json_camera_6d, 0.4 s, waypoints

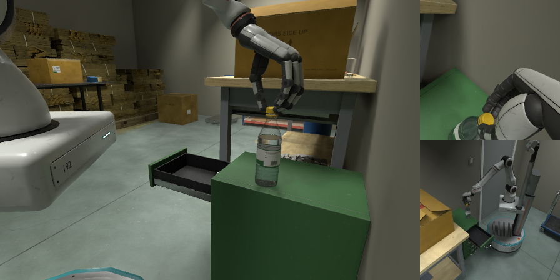R 165 -91 587, 1 95 30, 92 11 -37, 22, tips 22 42 176, 29 86 178, 5 86 178, -18 81 172, -40 83 155. Camera 931, 0 -96 -29
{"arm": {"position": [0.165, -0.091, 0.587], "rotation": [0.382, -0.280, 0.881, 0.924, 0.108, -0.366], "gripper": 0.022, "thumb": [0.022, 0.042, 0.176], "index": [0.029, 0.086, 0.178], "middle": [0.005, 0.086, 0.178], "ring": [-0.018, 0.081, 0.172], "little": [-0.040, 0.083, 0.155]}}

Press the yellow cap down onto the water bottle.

{"arm": {"position": [0.165, -0.083, 0.585], "rotation": [0.816, -0.172, 0.552, 0.579, 0.241, -0.779], "gripper": 0.008, "thumb": [0.022, 0.059, 0.172], "index": [0.029, 0.077, 0.175], "middle": [0.006, 0.082, 0.176], "ring": [-0.018, 0.081, 0.172], "little": [-0.040, 0.083, 0.155]}}
